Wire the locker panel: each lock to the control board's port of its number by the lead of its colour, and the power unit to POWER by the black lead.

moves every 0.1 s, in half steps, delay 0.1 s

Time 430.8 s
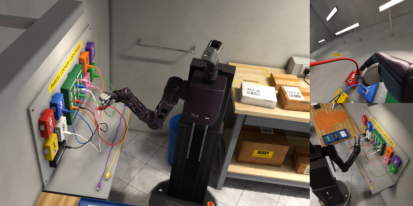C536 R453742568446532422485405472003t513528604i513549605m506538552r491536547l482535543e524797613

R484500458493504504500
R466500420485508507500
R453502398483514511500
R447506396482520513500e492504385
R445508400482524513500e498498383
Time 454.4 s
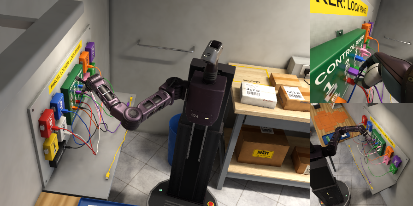C536 R422747604449586505510500599012t512522604i513557605m506536557r492535550l482533546e492731536

Ri500499500m500500504r499500503l501500501
Rm500500502r500500502l500500501
Rm500501501l500500501
Rl500500501
Rt500504500i500496500r500499501l501500502
R502500499
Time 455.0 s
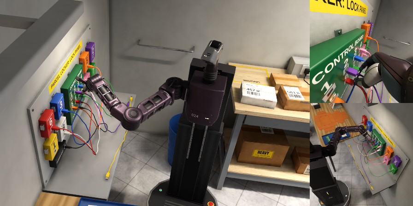C536 R422747604449586506510499599012t512522604i513556605m506537562r492534555l482533548e492731536

Rt500505500i500496500
R504500500t500504500i500496500l500500501
Rt500504500i500496500
Rt500504500i500496500
Rt500504500i501496500
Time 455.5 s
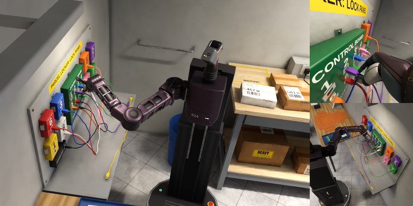C536 R422748604449586506510499599002t513529605i513550605m506537562r492534555l482533550e492732536

Rt500505500i501496500
Rt500502500i500496500
Rt501505498i501495498
Rt501513495i502488495m500500498r500500498l500500498
Rt503521491i504481491m500500497
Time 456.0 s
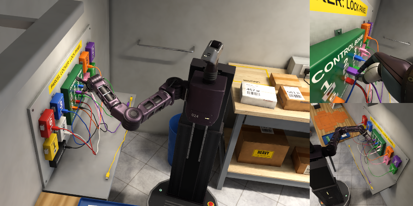C536 R422748604449586506510499599000t513531605i514547605m506537562r492534555l482533550e492732536

Rt503523490i504479490r500500497l501500498
R500498500m500500497l501500498
R494496499r500500498
R489498497t503522490i504478489m500500497r500500498l500500498
R483500499t504524489i505476488r500500498l500500498
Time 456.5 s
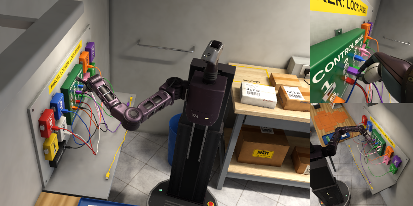C536 R422747604450586506511499599000t511533604i513547605m506537557r492533552l483533547e491731536

R477502500m500500497r500500498
R471504499r500500498l500500498
R471506495i505475487m500500498r500501498
R470508493
R472506494
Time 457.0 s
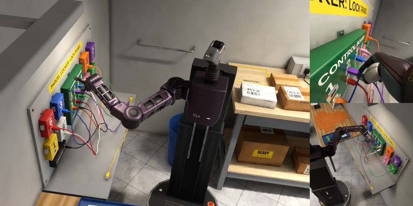C536 R420747604450586506511500599000t510534604i513548606m506537554r492534549l482533544e490732538

R474504493m500501499r499501499l500501499
R471506492
R471506492
hold
Rr500501499l500501500
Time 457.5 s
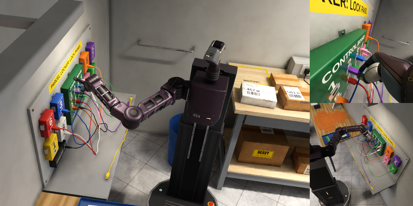C536 R420747603450586506512500599000t510535603i513549606m506538553r491535548l482534543e490732538

hold
hold
R481504496t505520490i505474487
R488500496t504511495i503483493m500499502r500500501l500500501
R504490495t503496500i501498498m500497505r500499505l500499503
R520478495t502488501i499507499m499499508l501498506
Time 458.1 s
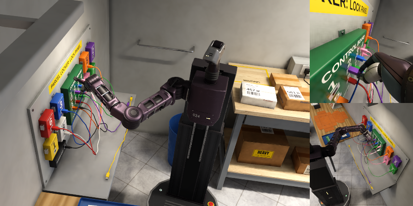C536 R420747603450586506512500599000t511535603i513549606m506537554r491535548l481535543e491732537

R535464495t502486501i500507499r500499506
R549450495t500490501i499507500
R550440497t500496500i500503500m500500502r500499503
R539440499l500500501e511462488
R534450502502500496500r500500501
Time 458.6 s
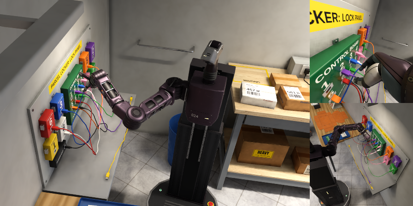C536 R429736602449586506510499599012t513522604i513557605m505536562r492534555l482533549e495725533

R535466507509498492500
R539490513515494486500
R545510519519490481500
R546528525523490476500
R547540527525488472500
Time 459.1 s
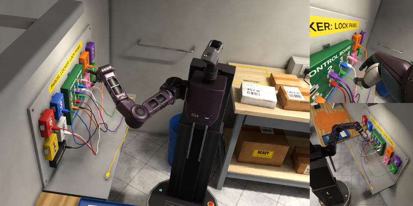C536 R439733605458590513504488599012t513522604i513557605m505536562r492534556l482533550e498726530

R549548529527488471500
R550548530526488474500
R549546529526488474500
R550546530527488471500e523546495
R546548533525488472500
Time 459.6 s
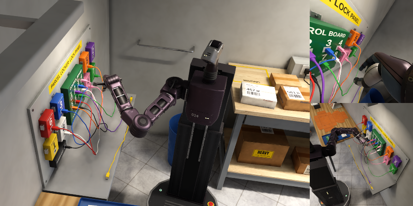C536 R451745613478592532488465593012t513522604i513557605m505536562r492534556l482533550e504739529

R542550537525486472500
R536552546523484472500
R530554556520482471500
R525558567517480471500
R519558576516480469500e471564549
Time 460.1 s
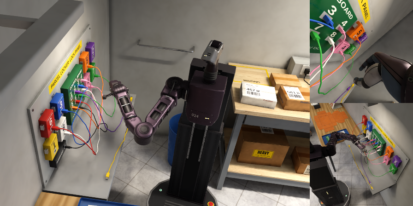C536 R461759626495587549464453581012t513522604i513557605m505536562r492534556l482533550e505751532

R517558581513478468500e472584565
R515558580513478468500e482594577
R515558578514476470500e496598585
R518556574513476471500e510596588
R519554568510474470500e523590590
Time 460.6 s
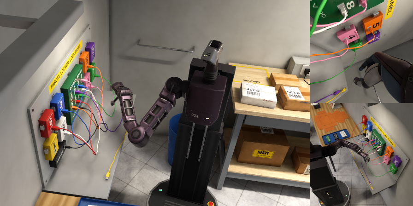C536 R465774647508580560437457565012t513522604i513557605m505536562r492534556l482533550e502775552

R520552563506474472500e532580589
R522550557505472474500
R523546552505472474500
R525546548504470472500
R524546546504470472500
